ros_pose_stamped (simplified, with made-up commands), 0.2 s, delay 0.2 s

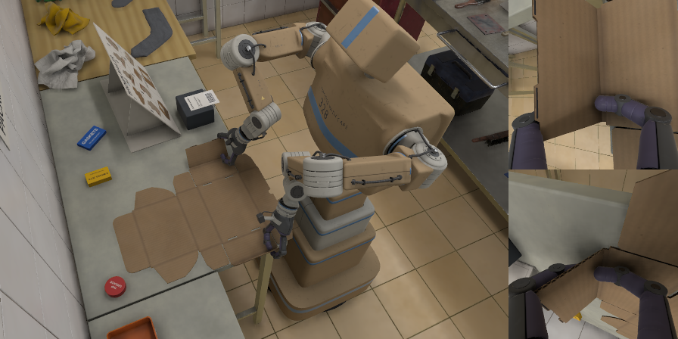R 399 -208 10, 43 -33 -84, 0 93 -36, 10, tips 0 -18 130, 0 8 126. L 400 206 11, 43 32 -84, -1 -93 -36, 9, tips 0 10 127, 0 -16 129. Base. Camera 728 680 1189, -28 -53 -80, -91 42 5
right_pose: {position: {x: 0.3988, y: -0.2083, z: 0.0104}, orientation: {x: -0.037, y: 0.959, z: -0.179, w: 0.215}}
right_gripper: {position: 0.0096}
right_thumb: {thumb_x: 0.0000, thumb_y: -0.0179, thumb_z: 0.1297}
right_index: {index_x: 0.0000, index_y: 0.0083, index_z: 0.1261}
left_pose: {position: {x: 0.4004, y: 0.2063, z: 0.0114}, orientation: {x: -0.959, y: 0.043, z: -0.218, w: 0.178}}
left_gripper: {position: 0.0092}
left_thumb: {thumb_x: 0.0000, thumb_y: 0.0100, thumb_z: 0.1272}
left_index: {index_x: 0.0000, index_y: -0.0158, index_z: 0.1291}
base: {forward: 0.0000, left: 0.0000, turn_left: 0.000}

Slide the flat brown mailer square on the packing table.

right_pose: {position: {x: 0.3992, y: -0.2120, z: 0.0097}, orientation: {x: -0.024, y: 0.968, z: -0.131, w: 0.214}}
right_gripper: {position: 0.0148}
right_thumb: {thumb_x: 0.0000, thumb_y: -0.0208, thumb_z: 0.1291}
right_index: {index_x: 0.0000, index_y: 0.0120, index_z: 0.1258}
left_pose: {position: {x: 0.4009, y: 0.2110, z: 0.0112}, orientation: {x: -0.967, y: 0.029, z: -0.216, w: 0.130}}
left_gripper: {position: 0.0145}
left_thumb: {thumb_x: 0.0000, thumb_y: 0.0140, thumb_z: 0.1271}
left_index: {index_x: 0.0000, index_y: -0.0187, index_z: 0.1286}
base: {forward: 0.0001, left: 0.0001, turn_left: 0.000}
